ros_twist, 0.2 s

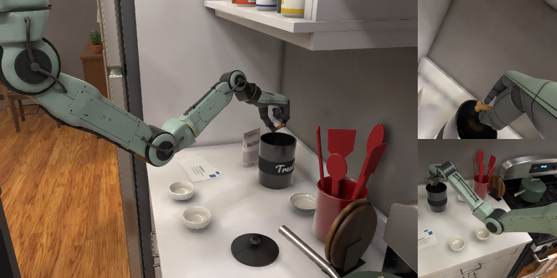R 794 368 226, 31 4 -95, 94 12 32, 10, tips 20 36 149, 21 76 150, 8 55 75, -13 52 67. Camera 283 -801 707, 20 90 -39, 98 -21 0

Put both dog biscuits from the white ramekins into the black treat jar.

twist: {linear: {x: 0.002, y: -0.002, z: -0.059}, angular: {x: -0.04, y: 0.46, z: -0.04}}
gripper: {position: 0.000}
thumb: {thumb_x: 0.000, thumb_y: 0.005, thumb_z: 0.001}
index: {index_x: 0.000, index_y: 0.000, index_z: 0.000}
middle: {middle_x: 0.000, middle_y: 0.000, middle_z: 0.000}
ring: {ring_x: 0.000, ring_y: 0.000, ring_z: 0.000}
